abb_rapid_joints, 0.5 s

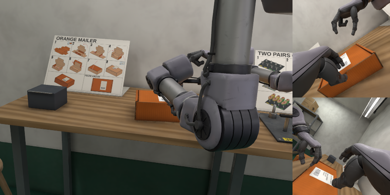R joints 19 2 70 -99 74 96, 532 -22 185, 15 65 -74, 26 70 67, 64, tips 15 6 124, 24 85 125, 5 85 125, -11 40 66, -27 38 60. L joints -14 1 111 -155 42 152, 451 99 102, 36 -13 -92, -88 29 -38, 25, tips 15 -27 124, 22 -67 125, 5 -67 125, -11 -40 66, -27 -37 59. Torso joints 545. Base. Camera -353 507 371, 90 -34 -29, -33 -94 6
T_ROB_R: MoveAbsJ [18.8,1.8,70.4,-99.5,74.3,96.1], vmax, fine, tool0;
T_ROB_R: g_MoveTo 64.1;
T_ROB_R: Set_thumb [14.9,6.3,124.4];
T_ROB_R: Set_index [24.0,85.4,125.3];
T_ROB_R: Set_middle [5.0,85.3,125.1];
T_ROB_R: Set_ring [-11.3,40.1,66.0];
T_ROB_R: Set_little [-27.0,37.5,59.9];
T_ROB_L: MoveAbsJ [-13.6,1.0,111.1,-154.6,42.1,152.4], vmax, fine, tool0;
T_ROB_L: g_MoveTo 25.1;
T_ROB_L: Set_thumb [14.7,-26.7,124.4];
T_ROB_L: Set_index [22.2,-66.7,125.1];
T_ROB_L: Set_middle [5.0,-66.9,125.4];
T_ROB_L: Set_ring [-11.3,-39.9,65.8];
T_ROB_L: Set_little [-27.0,-37.3,59.4];
Set_torso [545.1];
Set_base [0.0,0.0,0.0];

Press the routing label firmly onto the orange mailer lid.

T_ROB_R: MoveAbsJ [19.0,1.7,70.1,-99.3,74.4,96.0], vmax, fine, tool0;
T_ROB_R: g_MoveTo 63.0;
T_ROB_R: Set_thumb [15.1,7.4,124.6];
T_ROB_R: Set_index [24.2,85.6,125.3];
T_ROB_R: Set_middle [5.0,85.5,125.1];
T_ROB_R: Set_ring [-11.3,40.3,66.6];
T_ROB_R: Set_little [-27.0,37.3,60.2];
T_ROB_L: MoveAbsJ [-13.5,0.6,112.1,-156.7,44.3,153.9], vmax, fine, tool0;
T_ROB_L: g_MoveTo 25.9;
T_ROB_L: Set_thumb [22.7,-29.7,124.4];
T_ROB_L: Set_index [22.7,-72.7,125.7];
T_ROB_L: Set_middle [5.0,-69.4,126.4];
T_ROB_L: Set_ring [-11.4,-39.8,65.8];
T_ROB_L: Set_little [-27.2,-37.2,59.5];
Set_base [0.1,0.1,0.0];
